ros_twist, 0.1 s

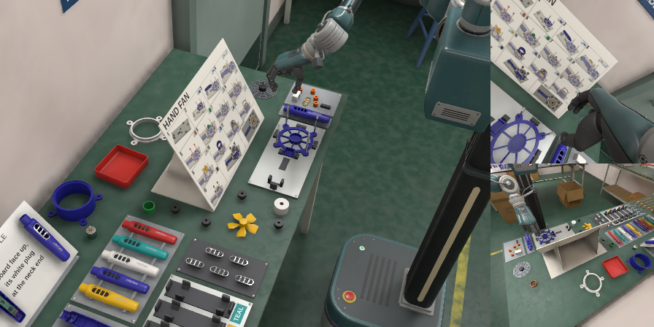R 488 -78 911, 1 0 -100, 99 12 1, 45, tips 15 17 124, 24 76 126, 7 77 126, -10 40 66, -21 39 60. Base. Camera 197 1239 1963, 20 -67 -72, -94 -34 5

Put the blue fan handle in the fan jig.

twist: {linear: {x: -0.032, y: -0.032, z: -0.046}, angular: {x: 0.01, y: 0.02, z: 0.72}}
gripper: {position: 0.044}
thumb: {thumb_x: 0.000, thumb_y: 0.000, thumb_z: 0.000}
index: {index_x: 0.000, index_y: 0.000, index_z: 0.000}
middle: {middle_x: 0.000, middle_y: 0.000, middle_z: 0.000}
ring: {ring_x: 0.000, ring_y: 0.000, ring_z: 0.000}
little: {little_x: 0.000, little_y: 0.000, little_z: 0.000}
cmd_vel: {linear: {x: 0.000, y: 0.000}, angular: {z: 0.00}}
